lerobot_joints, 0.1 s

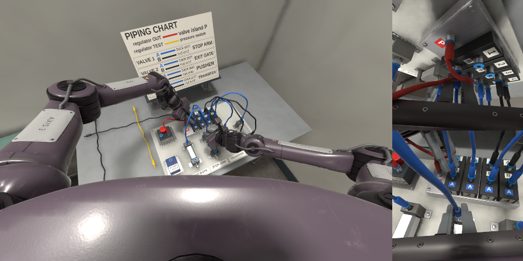R joints 38 51 -88 110 -2 -32 -119, 448 -56 914, 55 46 -70, 64 -77 0, 11. L joints 73 19 -106 56 -48 36 23, 521 17 919, -22 -60 -77, 94 -35 0, 11. Torso joints 873. Base. Head 0 62. Camera 115 -2 1565, 47 0 -88, 0 -100 0
{"right_j1.pos": 38.0, "right_j2.pos": 51.0, "right_j3.pos": -87.5, "right_j4.pos": 109.6, "right_j5.pos": -2.4, "right_j6.pos": -31.5, "right_j7.pos": -119.5, "right_grip.pos": 10, "left_j1.pos": 72.9, "left_j2.pos": 18.8, "left_j3.pos": -106.4, "left_j4.pos": 55.8, "left_j5.pos": -48.4, "left_j6.pos": 35.8, "left_j7.pos": 23.3, "left_grip.pos": 10, "t1.pos": 873.0, "forward.pos": 0.0, "left.pos": 0.0, "turn_left.pos": 0.0, "pan.pos": 0.1, "tilt.pos": 62.0}

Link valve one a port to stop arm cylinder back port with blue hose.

{"right_j1.pos": 37.9, "right_j2.pos": 50.2, "right_j3.pos": -87.7, "right_j4.pos": 108.1, "right_j5.pos": -3.0, "right_j6.pos": -31.2, "right_j7.pos": -119.2, "right_grip.pos": 0, "left_j1.pos": 72.8, "left_j2.pos": 18.6, "left_j3.pos": -106.4, "left_j4.pos": 55.6, "left_j5.pos": -48.4, "left_j6.pos": 35.8, "left_j7.pos": 23.3, "left_grip.pos": 0, "t1.pos": 871.9, "forward.pos": 0.1, "left.pos": 0.0, "turn_left.pos": 0.0, "pan.pos": 0.0, "tilt.pos": 62.0}
